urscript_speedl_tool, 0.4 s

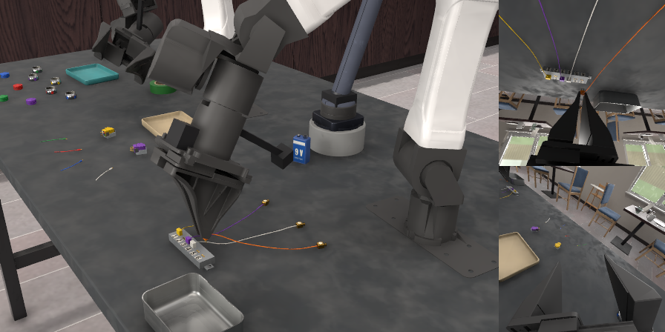R -282 298 1128, -37 33 -87, -85 -50 17, 75. L -56 368 583, -40 86 -32, 57 -4 -82, 7. Camera 417, 0 44 90, 100 1 0

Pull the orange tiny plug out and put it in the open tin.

speedl(in_tool([0.000, 0.000, 0.000, 0.00, 0.00, 0.00]), a=5) # right
rq_move(0) # right
speedl(in_tool([0.047, 0.061, -0.211, 0.01, 0.01, 0.00]), a=5) # left
rq_move(255) # left
